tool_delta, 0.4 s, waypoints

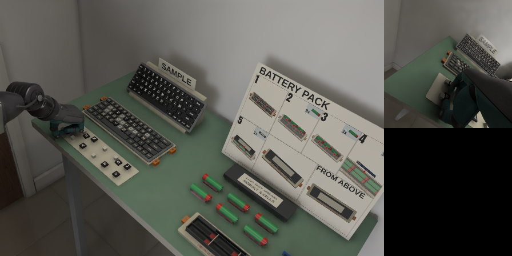R -269 822 832, -1 100 0, 71 1 71, 4, tips 17 31 104, 18 64 105, 6 36 87, -9 31 78, -19 32 70. Base. Camera 811, 8 67 74, 99 -12 0

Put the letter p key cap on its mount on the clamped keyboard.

R500499502500500500496t500505500i500495498m500500500r500500499l500500500 B500500500
